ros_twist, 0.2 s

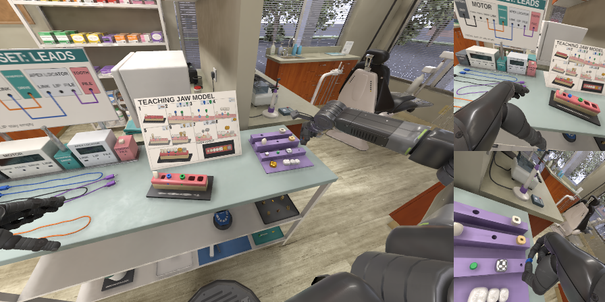R 482 -551 84, 1 1 -100, 80 -60 0, 0, tips 18 35 106, 19 56 107, 6 44 64, -9 41 57, -21 41 52. L 355 265 173, 18 -68 -71, -97 -26 0, 96, tips 15 12 123, 21 -106 124, 4 -106 125, -13 -107 122, -28 -104 102. Base. Head -21 39. Camera 90 -31 511, 70 -27 -66, -35 -94 1

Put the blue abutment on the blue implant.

right_twist: {linear: {x: 0.005, y: 0.173, z: 0.112}, angular: {x: 0.40, y: -0.31, z: 0.07}}
right_gripper: {position: 0.000}
right_thumb: {thumb_x: 0.000, thumb_y: 0.000, thumb_z: 0.000}
right_index: {index_x: 0.000, index_y: 0.000, index_z: 0.000}
right_middle: {middle_x: 0.000, middle_y: 0.005, middle_z: -0.007}
right_ring: {ring_x: 0.000, ring_y: 0.000, ring_z: 0.000}
right_little: {little_x: 0.000, little_y: 0.000, little_z: 0.000}
left_twist: {linear: {x: 0.000, y: 0.000, z: 0.000}, angular: {x: 0.00, y: 0.00, z: 0.00}}
left_gripper: {position: 0.096}
left_thumb: {thumb_x: 0.000, thumb_y: 0.000, thumb_z: 0.000}
left_index: {index_x: 0.000, index_y: 0.000, index_z: 0.000}
left_middle: {middle_x: 0.000, middle_y: 0.000, middle_z: 0.000}
left_ring: {ring_x: 0.000, ring_y: 0.000, ring_z: 0.000}
left_little: {little_x: 0.000, little_y: 0.000, little_z: 0.000}
cmd_vel: {linear: {x: 0.000, y: 0.000}, angular: {z: 0.00}}
head: {pan: 0.00, tilt: 0.00}
